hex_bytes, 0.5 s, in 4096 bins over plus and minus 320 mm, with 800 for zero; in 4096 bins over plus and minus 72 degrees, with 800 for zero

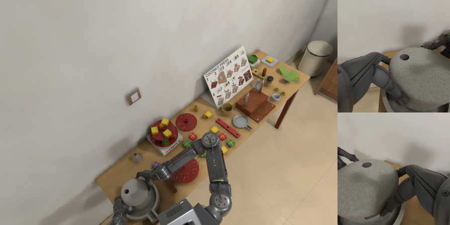R -303 1328 447, -38 83 -40, -73 0 68, 81, tips 10 -15 101, 21 92 103, 5 90 105, -8 34 55, -18 33 50. L -385 1326 347, 33 83 45, 81 -1 -58, 81, tips 12 16 101, 18 -90 104, 5 -89 105, -9 -34 55, -19 -33 49. Base. Camera 2257, -9 81 57, 99 11 0

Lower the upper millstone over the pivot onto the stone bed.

7D07FF84080080080009C7FD7F98008008008008008008008008008008008008007D380183E8008008000957F98037FF800800800800800800800800800800800800800800800
